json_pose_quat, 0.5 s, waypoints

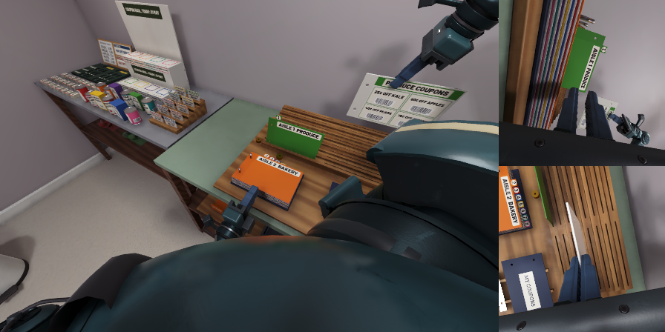R 239 -616 330, 36 1 -93, 41 -90 15, 2. L 310 -218 80, 43 -90 7, 4 10 99, 12. Base. Head -35 49. Camera 93 -45 515, 54 -38 -75, -58 -81 0
{"right": {"position": [0.239, -0.616, 0.330], "rotation": [0.037, 0.958, 0.220, 0.181], "gripper": 0.002}, "left": {"position": [0.310, -0.218, 0.080], "rotation": [0.720, 0.657, 0.177, 0.134], "gripper": 0.012}, "base": [0.000, 0.000, 0.000], "head": [-0.619, 0.852]}

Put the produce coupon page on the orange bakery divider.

{"right": {"position": [0.278, -0.535, 0.338], "rotation": [-0.109, 0.963, 0.196, 0.152], "gripper": 0.000}, "left": {"position": [0.330, -0.182, 0.127], "rotation": [0.824, 0.522, 0.124, 0.180]}}
